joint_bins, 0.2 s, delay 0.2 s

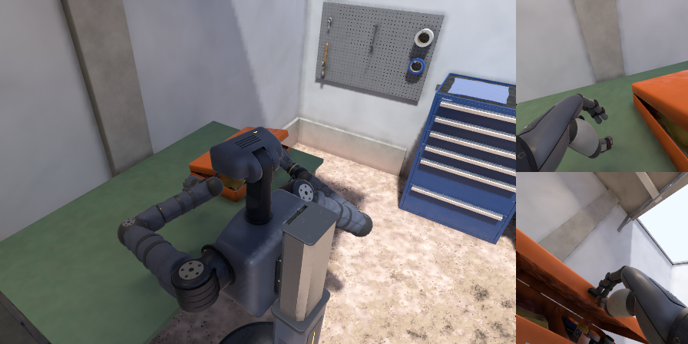R joints 135 141 -133 119 10 14 46, 424 -513 944, 94 -4 -34, 34 1 94, 5, tips 16 47 123, 23 67 125, 7 67 125, -10 43 55, -22 42 51. L joints 81 -2 -87 102 23 -95 117, 515 -170 913, 35 -37 -86, -93 -24 -28, 30, tips 15 -24 124, 24 -69 125, 7 -70 125, -10 -40 66, -21 -39 59. Torso joints 571. Base. Camera -388 546 1803, 51 -63 -58, -77 -63 1

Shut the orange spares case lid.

130 132 124 125 126 134 125 0 128 128 128 128 128 128 128 128 128 128 128 128 128 128 128 128 128 128 128 128 128 128 81 128 128 128 128 128 128 128 128 128 128 128 128 128 128 128 128 128 128 128
